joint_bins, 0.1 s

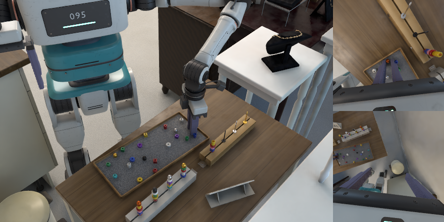R joints 142 36 -114 89 -50 100 -132, 425 -200 384, 0 0 -100, 0 -100 0, 128. L joints 102 64 -124 117 -96 67 140, 385 305 19, 0 0 -100, 100 -5 0, 17. Torso joints 390. Camera 1153 -35 966, -66 21 -72, 30 95 0

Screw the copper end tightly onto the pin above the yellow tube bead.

128 128 128 128 128 128 128 255 128 128 128 128 128 128 128 17 128
